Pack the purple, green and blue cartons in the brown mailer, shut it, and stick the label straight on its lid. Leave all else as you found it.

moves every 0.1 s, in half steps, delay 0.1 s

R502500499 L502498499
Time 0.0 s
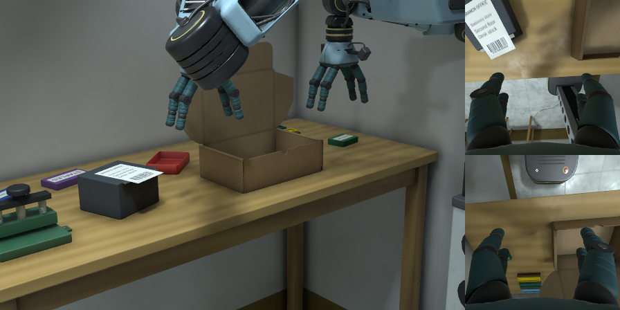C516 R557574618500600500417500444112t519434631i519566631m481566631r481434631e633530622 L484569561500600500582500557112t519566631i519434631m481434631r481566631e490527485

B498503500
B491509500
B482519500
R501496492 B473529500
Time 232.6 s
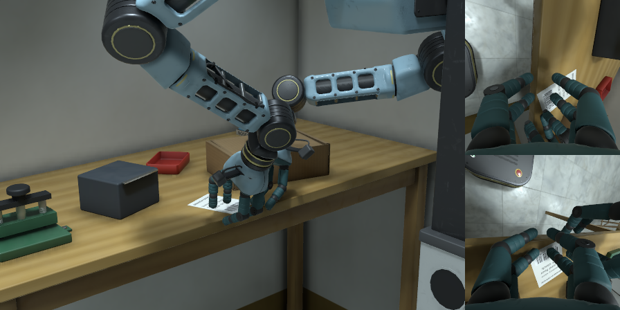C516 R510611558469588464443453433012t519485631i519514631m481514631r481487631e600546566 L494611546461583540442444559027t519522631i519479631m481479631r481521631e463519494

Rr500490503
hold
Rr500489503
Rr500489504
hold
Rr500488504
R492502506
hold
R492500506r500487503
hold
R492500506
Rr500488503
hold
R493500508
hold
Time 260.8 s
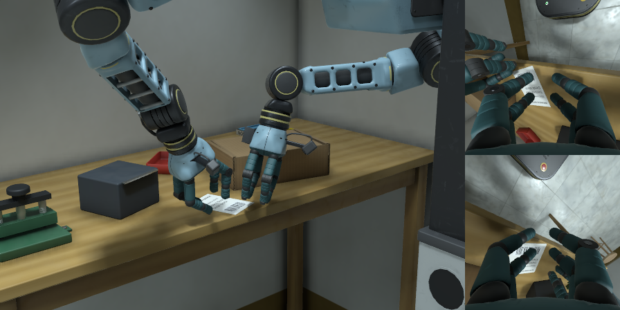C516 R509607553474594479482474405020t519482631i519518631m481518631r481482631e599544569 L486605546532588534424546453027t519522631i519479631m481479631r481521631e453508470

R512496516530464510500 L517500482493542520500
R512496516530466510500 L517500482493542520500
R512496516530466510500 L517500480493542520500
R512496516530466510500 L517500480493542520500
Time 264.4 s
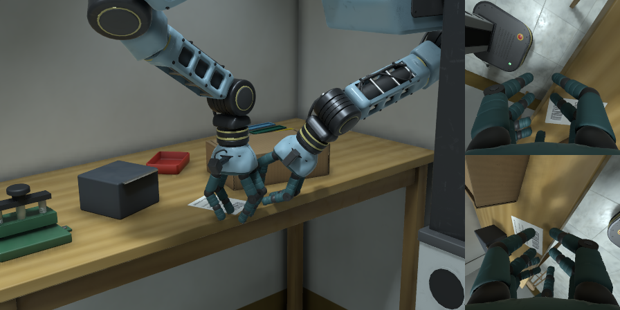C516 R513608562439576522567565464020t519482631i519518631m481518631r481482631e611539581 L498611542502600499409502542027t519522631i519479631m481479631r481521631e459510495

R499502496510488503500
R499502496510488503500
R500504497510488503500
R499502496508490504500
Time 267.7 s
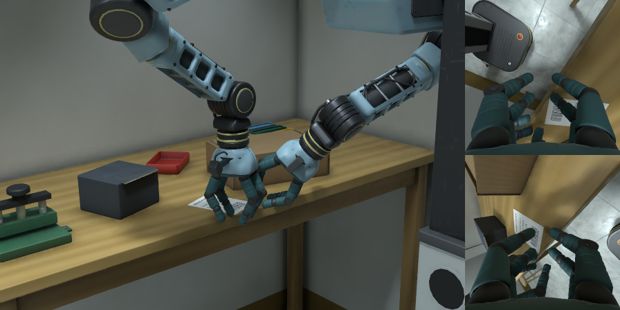C516 R512609561435572522568569477020t519482631i519518631m481518631r481482631e611539581 L498612543502600499409502542027t519522631i519479631m481479631r481521631e460511496

L504500505r500501499
L504500505
L504500505
Lr500501500
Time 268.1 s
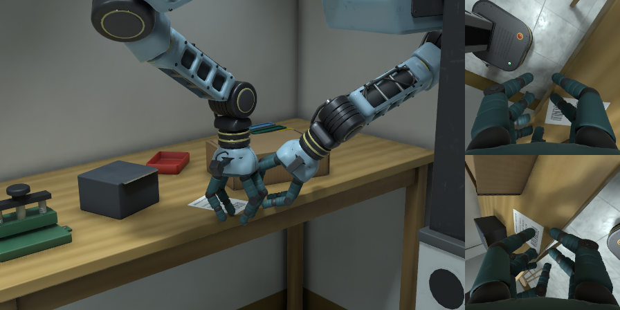C516 R512609561435572522568569477020t519482631i519518631m481518631r481482631e611539581 L499613543502600499409502542027t519522631i519479631m481479631r481521630e460511497

Lr500501501
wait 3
L505500504r500501501
hold
L506500505
L506500508
hold
hold
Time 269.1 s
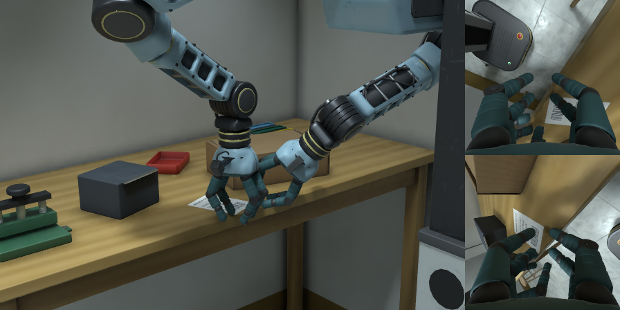C516 R512609560435572522569569477020t519482631i519518631m481518631r481482631e611539581 L499612543501600499409502541027t519522631i519479631m481479631r481521631e460511497

hold
L508500507r500502501
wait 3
L509498508
L510498510
L510498513
hold
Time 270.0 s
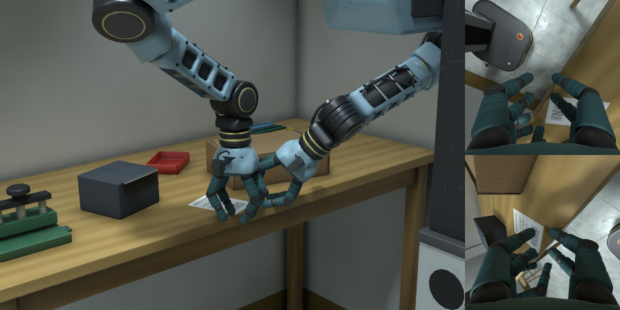C516 R512609560435572522569569477020t519482631i519518631m481518631r481482631e611539581 L499612543501600498409502541027t519522631i519479631m481479631r481521631e460511497

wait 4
L510498513
L512498513
hold
L512498516
L512498516
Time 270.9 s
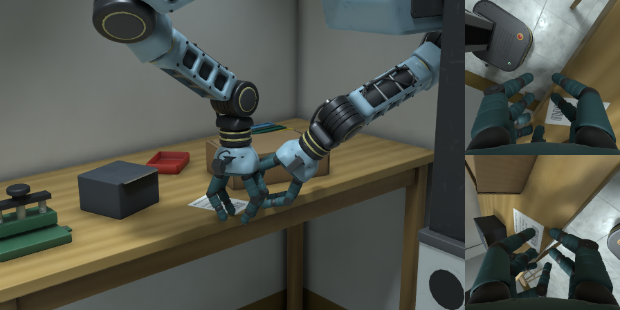C516 R512609560435572522569569477020t519482631i519518631m481518631r481482631e611539581 L499612543501600498409502540027t519522631i519479631m481479631r481522631e461511498

hold
Lr500499500
Lr500499500
hold
hold
hold
L512496516r500498500
hold
Lr500498499
hold
Lr500497499
hold
hold
Lr500496499
hold
hold
L512494516
Lr500495499
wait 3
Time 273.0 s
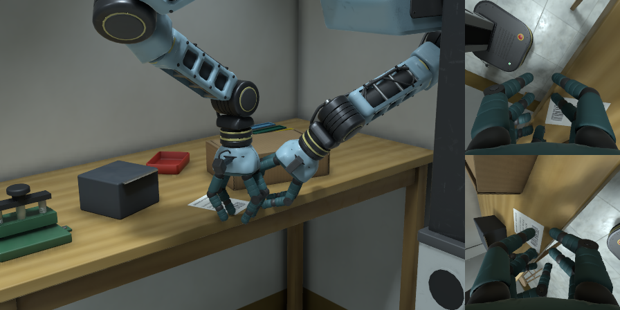C516 R512609560435572522569569477020t519482631i519518631m481518631r481482631e611539582 L499612543501600497408502540027t519522631i519479631m481479631r481522632e461511498

Lr500494499
hold
hold
Lr500493499
hold
Lr500493498
hold
hold
hold
L514494515
Lr500493498
hold
Lr500492497
L512494516
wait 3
L514492515r500492497
hold
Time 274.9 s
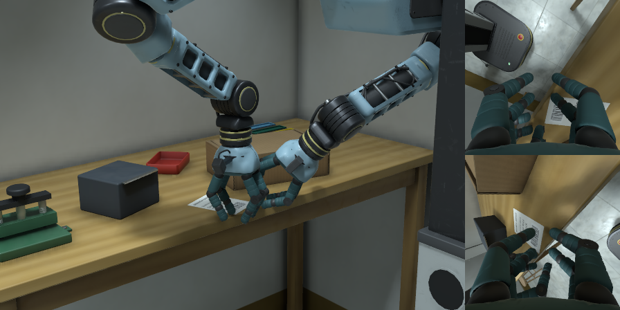C516 R512609560435572522569569477020t519482631i519518631m481518631r481482631e611539581 L499612543501600497408502540027t519522631i519479631m481479631r481522631e461511498

hold
Lr500491497
hold
hold
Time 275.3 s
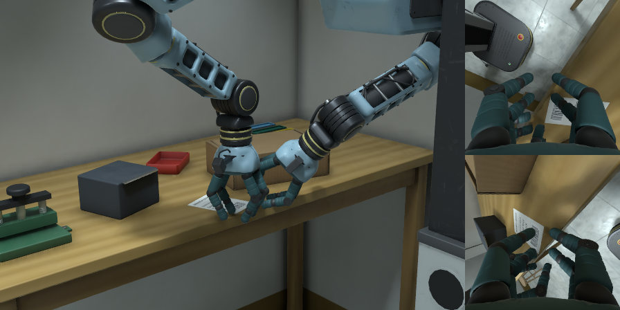C516 R512609560435572522569569477020t519482631i519518631m481518631r481482631e611539581 L499612543501600497408502540027t519522631i519479631m481479631r481522631e461511498

Lr500491498
hold
hold
L512494516
Lr500490498
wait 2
L514494515r500491497
hold
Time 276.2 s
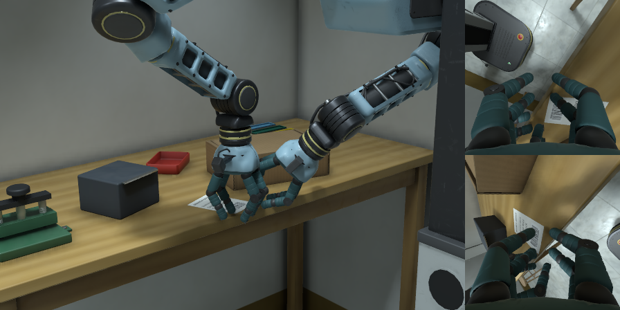C516 R512609560435572522569569477020t519482631i519518631m481518631r481482631e611539581 L499612544501600497408502540027t519522631i519479631m481479631r481521631e461511498

hold
hold
hold
hold
